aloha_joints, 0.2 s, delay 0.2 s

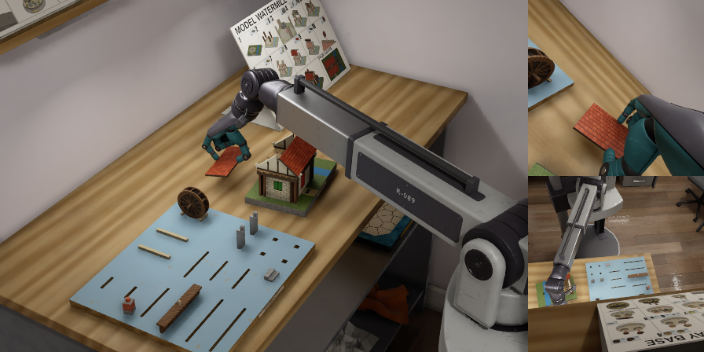R joints 37 93 205 14 -67 -30, 677 -414 909, -14 3 -99, 97 -17 -14, 24, tips 16 16 109, 16 79 111, 7 32 70, -7 29 64, -17 31 57. Torso joints 592. Base. Camera 192 1135 1954, 21 -80 -56, -97 -24 -2
[0.651, 1.616, 0.205, 0.241, -1.173, -0.516, 0.26, 0.016, 0.016, 0.109, 0.016, 0.079, 0.111, 0.007, 0.032, 0.070, -0.007, 0.029, 0.064, -0.017, 0.031, 0.057, 0.592, 0.000, 0.000, 0.000]

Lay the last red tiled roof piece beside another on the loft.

[0.638, 1.684, 0.232, 0.138, -1.417, -0.459, 0.10, 0.016, 0.023, 0.108, 0.017, 0.071, 0.109, 0.007, 0.033, 0.071, -0.008, 0.029, 0.063, -0.017, 0.031, 0.058, 0.592, 0.000, 0.000, 0.000]
